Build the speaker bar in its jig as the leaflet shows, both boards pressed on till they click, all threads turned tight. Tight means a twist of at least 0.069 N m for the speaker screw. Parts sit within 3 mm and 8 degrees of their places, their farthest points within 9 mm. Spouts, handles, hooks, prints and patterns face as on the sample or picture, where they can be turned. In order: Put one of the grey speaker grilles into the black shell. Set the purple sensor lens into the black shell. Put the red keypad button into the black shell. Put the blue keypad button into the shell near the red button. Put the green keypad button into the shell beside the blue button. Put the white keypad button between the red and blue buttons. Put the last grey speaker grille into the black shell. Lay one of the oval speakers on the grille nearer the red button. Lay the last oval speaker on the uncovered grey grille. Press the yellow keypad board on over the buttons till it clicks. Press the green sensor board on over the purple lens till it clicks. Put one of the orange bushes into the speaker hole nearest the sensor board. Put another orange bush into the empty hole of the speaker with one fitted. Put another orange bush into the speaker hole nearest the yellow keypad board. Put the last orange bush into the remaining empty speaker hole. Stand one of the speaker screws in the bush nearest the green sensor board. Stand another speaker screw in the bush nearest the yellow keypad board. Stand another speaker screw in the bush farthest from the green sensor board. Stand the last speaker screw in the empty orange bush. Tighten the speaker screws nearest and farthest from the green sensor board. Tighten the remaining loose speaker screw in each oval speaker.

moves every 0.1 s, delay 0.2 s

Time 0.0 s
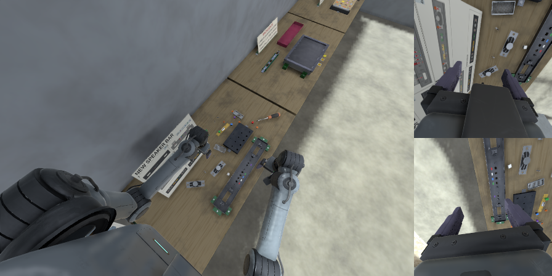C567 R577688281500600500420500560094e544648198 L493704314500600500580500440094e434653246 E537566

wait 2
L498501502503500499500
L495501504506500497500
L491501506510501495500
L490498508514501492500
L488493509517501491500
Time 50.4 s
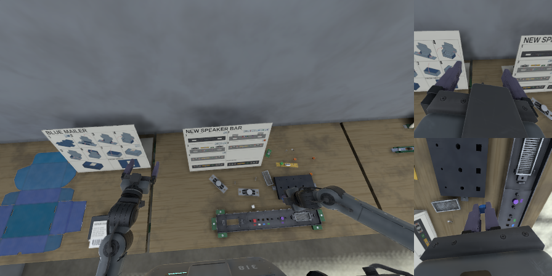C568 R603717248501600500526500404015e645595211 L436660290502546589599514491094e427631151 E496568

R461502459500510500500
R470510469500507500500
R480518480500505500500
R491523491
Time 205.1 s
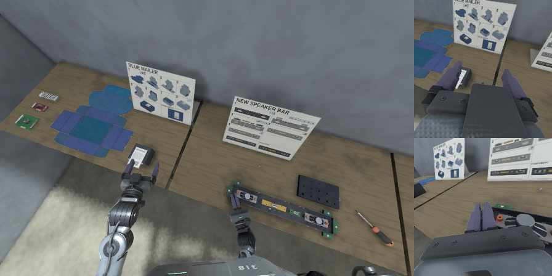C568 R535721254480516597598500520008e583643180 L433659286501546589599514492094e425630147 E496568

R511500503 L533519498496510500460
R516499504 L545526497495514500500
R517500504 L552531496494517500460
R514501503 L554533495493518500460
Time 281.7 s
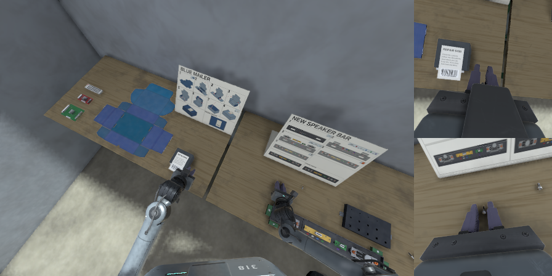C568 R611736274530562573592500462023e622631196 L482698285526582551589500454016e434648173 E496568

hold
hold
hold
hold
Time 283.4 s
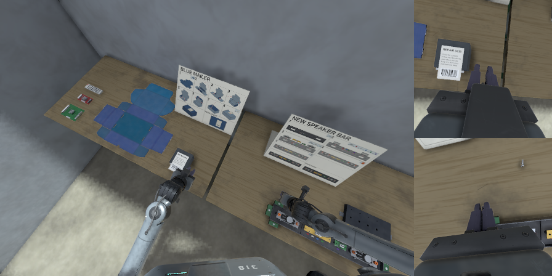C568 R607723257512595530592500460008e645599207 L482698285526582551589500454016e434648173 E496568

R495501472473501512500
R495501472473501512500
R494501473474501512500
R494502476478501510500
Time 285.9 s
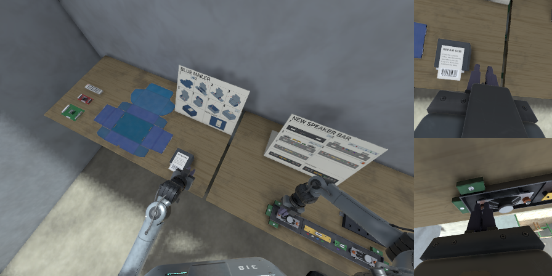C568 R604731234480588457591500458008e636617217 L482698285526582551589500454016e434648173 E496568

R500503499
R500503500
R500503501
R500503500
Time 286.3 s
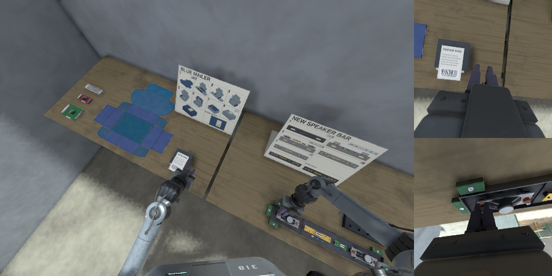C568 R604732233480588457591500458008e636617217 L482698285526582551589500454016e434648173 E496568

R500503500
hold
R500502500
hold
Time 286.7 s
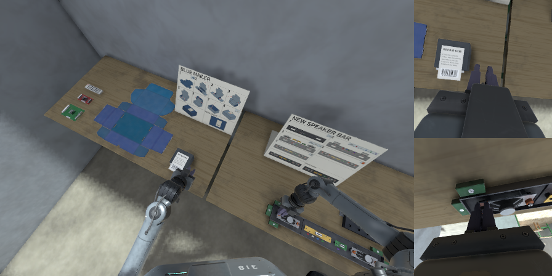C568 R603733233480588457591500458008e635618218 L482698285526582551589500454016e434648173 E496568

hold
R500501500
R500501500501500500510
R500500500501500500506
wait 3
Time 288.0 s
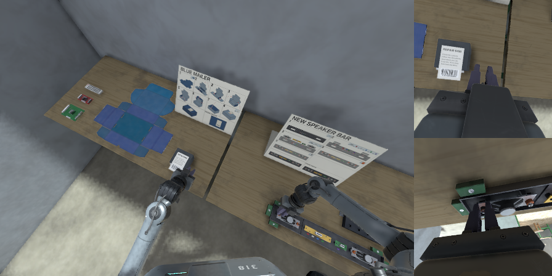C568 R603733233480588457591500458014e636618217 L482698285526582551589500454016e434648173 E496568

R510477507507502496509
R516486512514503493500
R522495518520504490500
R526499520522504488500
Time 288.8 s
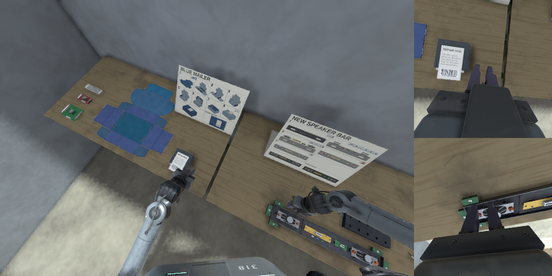C568 R616722244497600494587500451023e648592214 L482698285527582551589500454016e434648173 E496568

R529500521524504485500
R529500521523504484500
R530500521523505484500
R529501520523505483500
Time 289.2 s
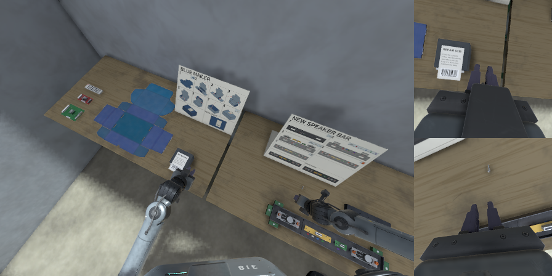C568 R628722254518594529584501446023e649589211 L482698285527582551589500454016e434648173 E496568

R528501519521504483500
R522504515517504486500
R516508511512503490500
R508517506507501494500
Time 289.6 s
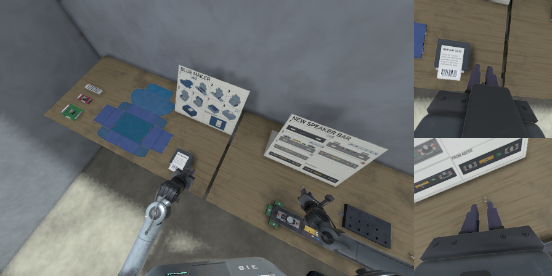C568 R639722262538576552580501440023e642605199 L482698285526582551589500454016e434648173 E496568

R502522502
R500516501
hold
hold
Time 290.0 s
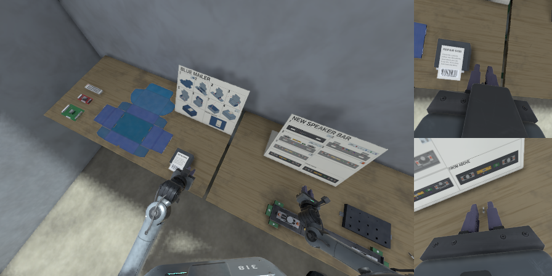C568 R644728266548562562579500438023e633618195 L481698285526582551589500454016e434648173 E496568

R500500499
hold
hold
R502505504
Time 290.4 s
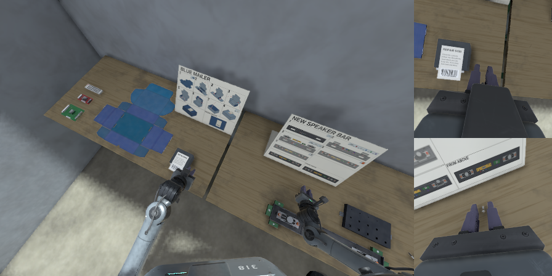C568 R645730266548562562579500438023e632620195 L482698285526582551589500454016e434648173 E496568

R504509508500501499500
R503509508
R501508504
R501508501
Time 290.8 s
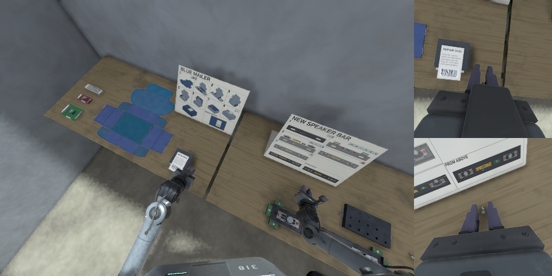C568 R646732268549562561578500438023e631622196 L482698285526582551589500454016e434648173 E496568

R500509500
R499507500
R500504500
R500502500
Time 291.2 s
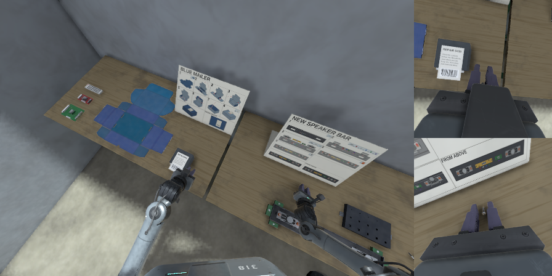C568 R646736269550561561578500437023e628625197 L482698285526582551589500454016e434648173 E496568

hold
hold
R500501500500500500477
hold
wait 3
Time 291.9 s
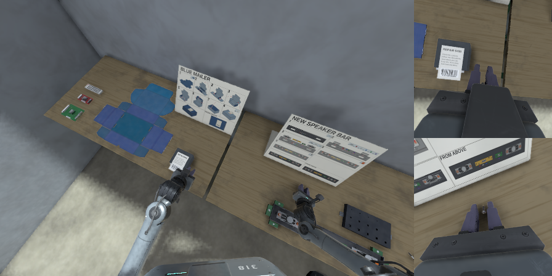C568 R646736269549561562578500437023e627626197 L482698285526582551589500454016e434648173 E496568

hold
hold
hold
hold
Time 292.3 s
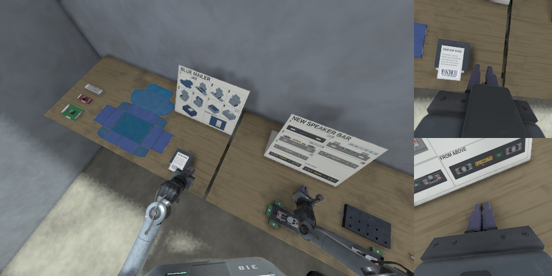C568 R646736269550561562578500437008e627626197 L482698285526582551589500454016e434648173 E496568

hold
R500493500
R500482499
R502469499500502500500
R503462497499504501500
R506469493497512503500
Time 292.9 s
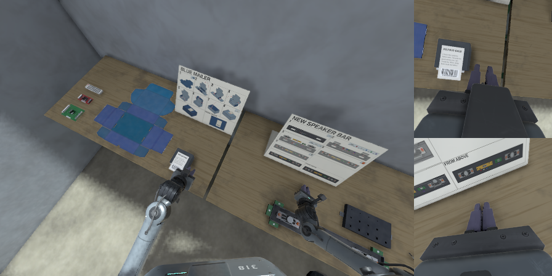C568 R646733269550561561578500437008e630623196 L481698285526582551589500454016e434648173 E496568

R511482487496520505500
R514494480495528507500e504490492
R517499476494534509500e496498481
R517501476495536510500
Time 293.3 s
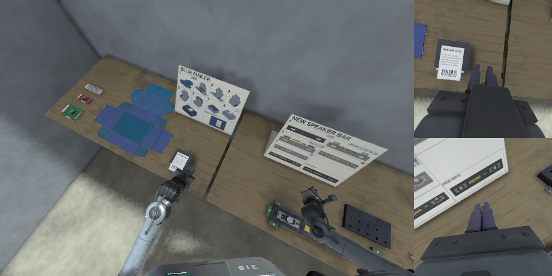C568 R649720264558567546562500421008e638611196 L481698285526582551589500454016e434648173 E496568

R518500477497535510500
R519499476498535511500
R520499474499536511500
R520499474501536511500
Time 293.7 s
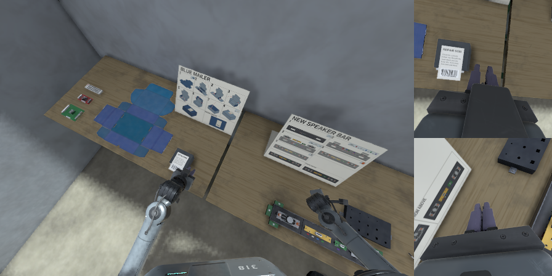C568 R657720254562578508513501401008e632614184 L482698285527582551589500454016e434648173 E496568

R519499475503536511500
R519500475505536510500
R519500475506536509500
R519500475507536509500
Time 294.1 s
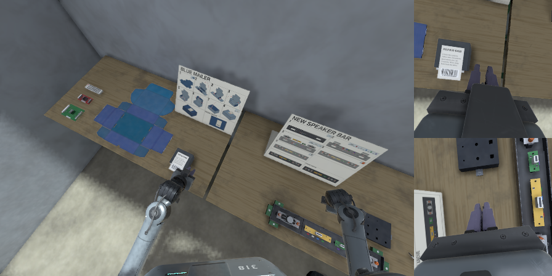C568 R666720242543588481458501409008e607635178 L482698285526582551589500454016e434648173 E496568

R519500475508536508500
R520499475509536506500
R521499475509536504500
R521499475510536503500
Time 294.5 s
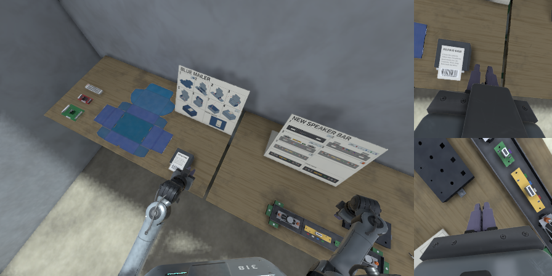C568 R673720231517595475417500445008e594647193 L482698285526582551589500454016e434648173 E496568

R520498475511536502500
R520499475511536500500
R520499475510536498500
R520499475510536497500
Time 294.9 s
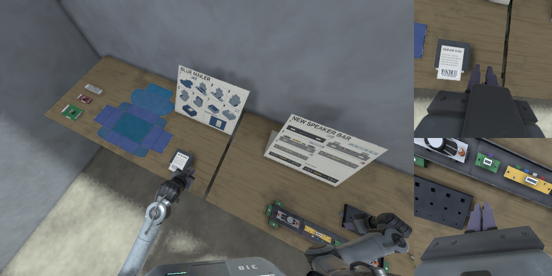C568 R682720220500599486400500497008e596648204 L482698285527582551589500454016e434648173 E496568

R519499475510536496500
R518499475510536494500
R519500475509536493500e504499510
R519500475507536492500e503499510
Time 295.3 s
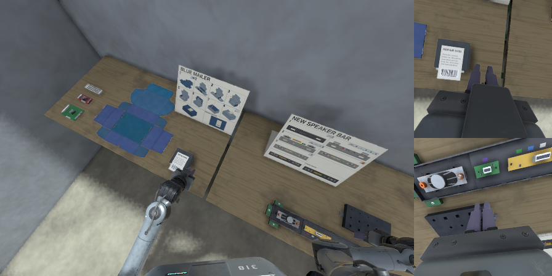C568 R690720209501600503414500550008e601647209 L482698285527582551589500454016e434648173 E496568

R519499476506535491500e502499507
R518499474505536490500e501499507
R518500474504536489500
R519500475502536489500
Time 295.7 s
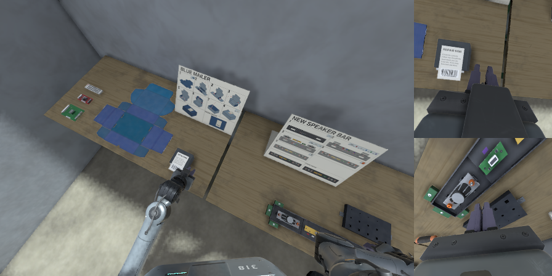C568 R699720198517598510453500588008e603646213 L482698285526582551589500454016e434648173 E496568

R519500476500536489500
R518500475499535488500
R517500476498534489500
R514504482497527492500
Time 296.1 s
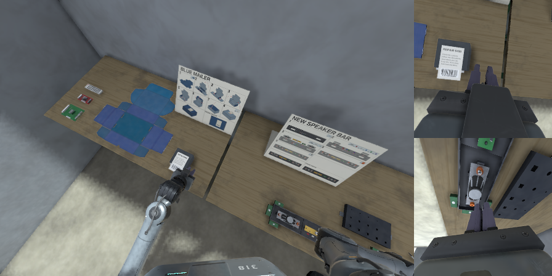C568 R706720189534594500500500600008e604645216 L482698285526582551589500454016e434648173 E496568

R511510488497519494500
R506518493498510497500
R502522497499503499500
R500515499
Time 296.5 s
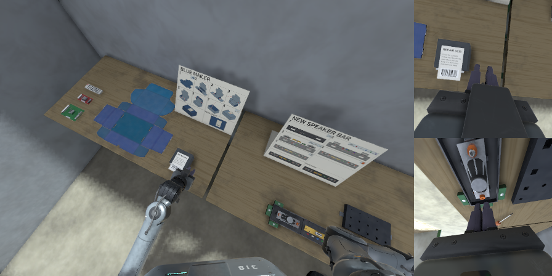C568 R712723180543589482540500592008e609642218 L482698285527582551589500454016e434648173 E496568

R500505501
hold
hold
hold
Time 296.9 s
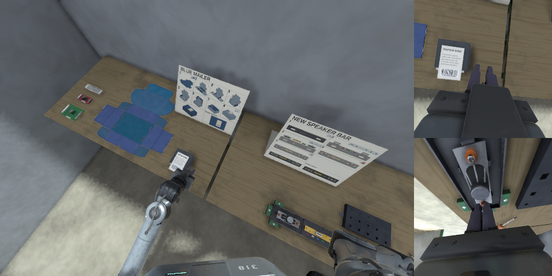C568 R712729180543588480543500590008e612640215 L482698285526582551589500454016e434648173 E496568

R500499501
R501498502
R502497502
R502497502
hold
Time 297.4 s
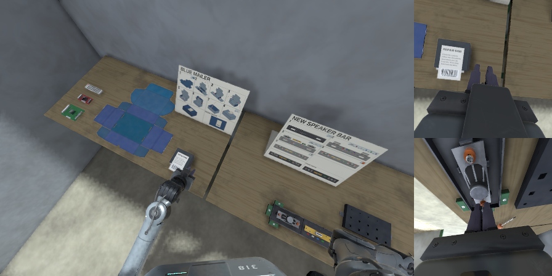C568 R713728180543588480543500590008e612640216 L482698285526582551589500454016e434648173 E496568

hold
hold
R500502500
R500503499
R499504499
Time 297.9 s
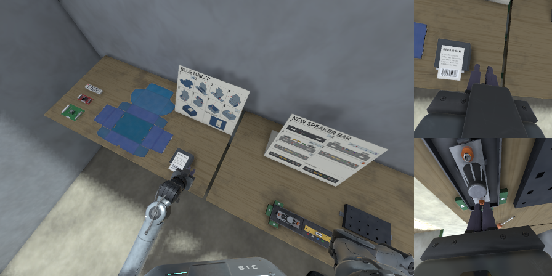C568 R713728181543588480543500590008e612640216 L482698285526582551589500454016e434648173 E496568

R499504499
hold
hold
hold
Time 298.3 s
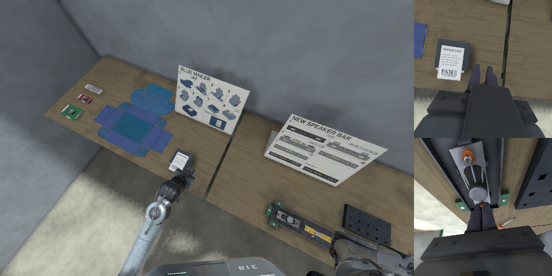C568 R713729180543588480543500590008e613640215 L482698285526582551589500454016e434648173 E496568

R500501500
R500503500
hold
R500502500
hold
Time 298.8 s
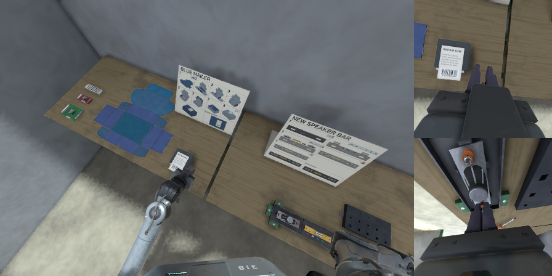C568 R713730180543588480543500590008e613640215 L482698285526582551589500454016e434648173 E496568

hold
hold
R500502500
R500503500
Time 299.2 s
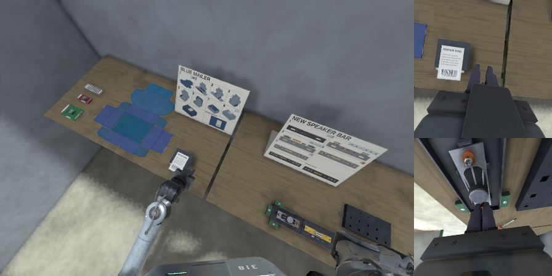C568 R713731180543588480543500590008e614640215 L482698285526582551589500454016e434648173 E496568

R500503500
R500502500
hold
hold
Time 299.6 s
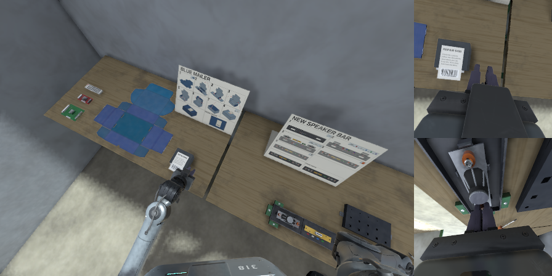C568 R713732180543588480543500590008e614639214 L482698285526582551589500454016e434648173 E496568

hold
R500502500
hold
R500501500
hold
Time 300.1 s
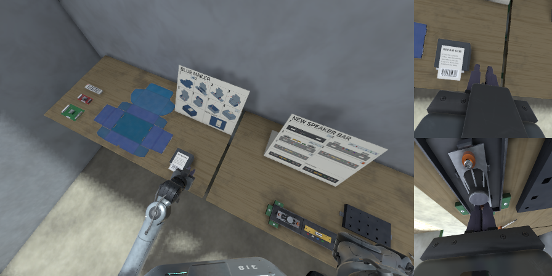C568 R713732180543588480543500590008e615639214 L482698285526582551589500454016e434648173 E496568

hold
R499501500
R499502500
hold
R499503501
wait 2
R498502501
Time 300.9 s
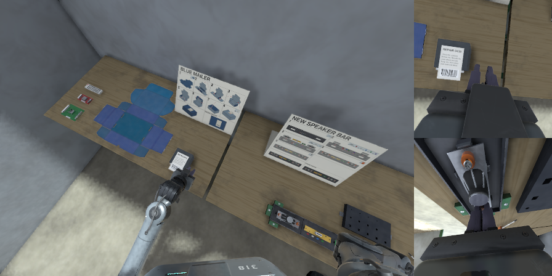C568 R713732180543588480543500590008e615639213 L482698285526582551589500454016e434648173 E496568

R499501500
hold
hold
R499501500500500500510
R499501500500500500506
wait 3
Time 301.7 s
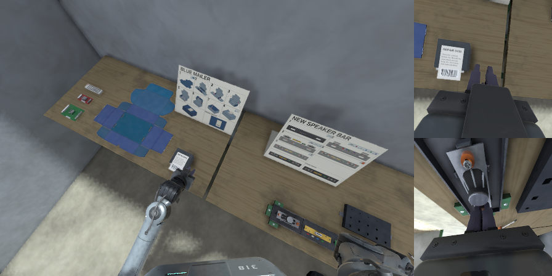C568 R713732180543588480543500590008e615639213 L482698285526582551589500454016e434648173 E496568

hold
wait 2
R500492500
R500483500
R502478500
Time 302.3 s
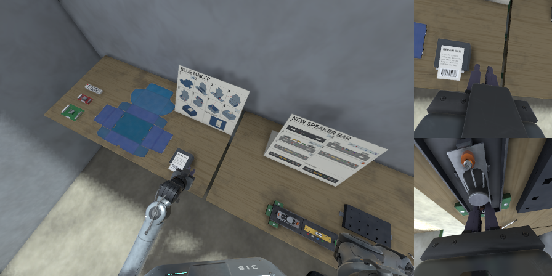C568 R713732180543588480543500590014e615639213 L482698285526582551589500454016e434648173 E496568

R502480500
R501488500
Re501499504
R500500500
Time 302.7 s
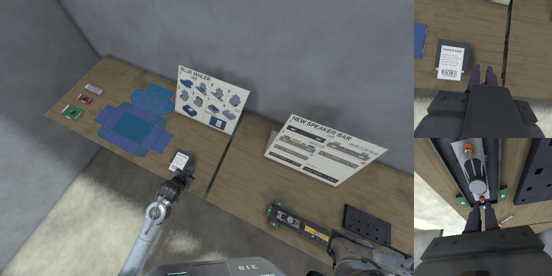C568 R713724180543588480543500590014e611641217 L482698285526582551589500454016e434648173 E496568

hold
hold
hold
R500500499
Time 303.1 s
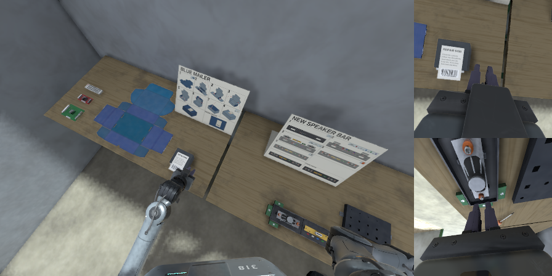C568 R713724180543588480543500590014e611641218 L482698285526582551589500454016e434648173 E496568

hold
R500500499
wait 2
B500500499
B499497494
B497492483
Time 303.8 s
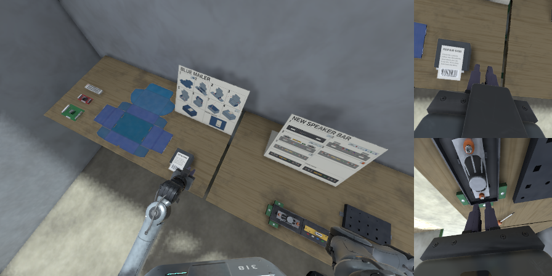C568 R713724180543588480543500590014e611641217 L482698285526582551589500454016e434648173 E496568

B494486471
B491480459
B488475449
B486471440
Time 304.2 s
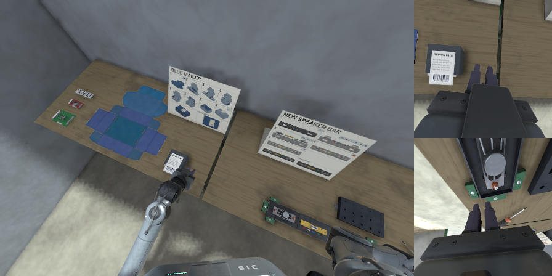C568 R713718174543588479544500590014e610635215 L483692283527582551588500452016e433642171 E496568

B485468433
B484466428
B483465426
B482464425
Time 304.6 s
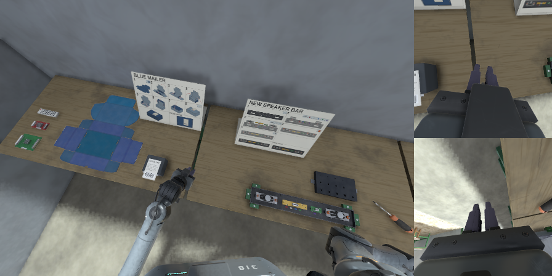C568 R709721176543588479544500590014e607638215 L478695284527582551588500453016e429646172 E496568

B482465425
B483466427
B484468432
B486471439
